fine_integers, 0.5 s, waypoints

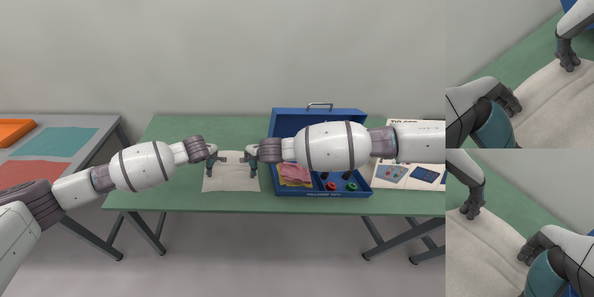R 721 -133 20, 1 0 -100, 99 10 1, 76, tips 22 10 153, 30 106 155, 6 105 155. L 726 55 20, 1 0 -100, -99 15 -1, 75, tips 21 -10 153, 30 -106 155, 6 -105 154. Base. Head 0 44. Camera 197 0 647, 72 0 -69, 0 -100 0
72123,-13327,2010,21008,23266,95,7551,2169,959,15305,3039,10563,15481,582,10537,15453,72645,5460,2003,-20509,23754,-104,7504,2150,-1023,15318,2980,-10604,15496,585,-10530,15430,0,0,0,4,7671

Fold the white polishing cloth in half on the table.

72114,-13338,1707,21039,23331,8,5190,2160,2207,15351,2999,9452,15482,580,9455,15472,72633,5475,1693,-20539,23805,-29,5252,2136,-2183,15322,2980,-9601,15449,584,-9474,15420,-11,-1,1,-6,7671
